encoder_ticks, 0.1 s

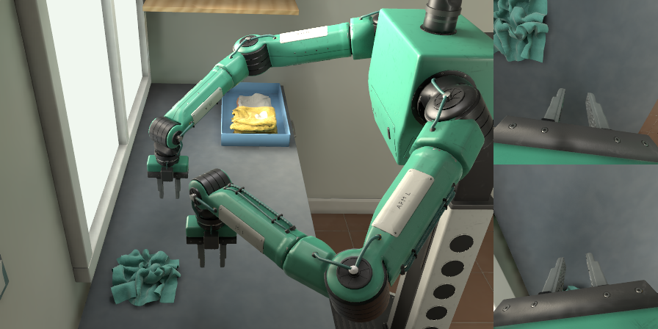R joints 77 12 -101 62 -97 73 -38, 697 -61 895, 1 -3 -100, -100 0 -1, 35. L joints 53 46 -66 101 65 -92 -40, 565 257 939, -1 1 -100, -100 0 1, 35. Torso joints 757. Base. Camera 542 1113 1782, -5 -83 -55, -100 3 3
2920,2189,903,2749,939,2877,1612,35,2656,2570,1302,3199,2792,1002,1591,35,757,0,0,2048

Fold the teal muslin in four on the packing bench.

2910,2132,921,2723,929,2889,1643,35,2656,2570,1302,3200,2792,1001,1591,35,757,0,0,2048
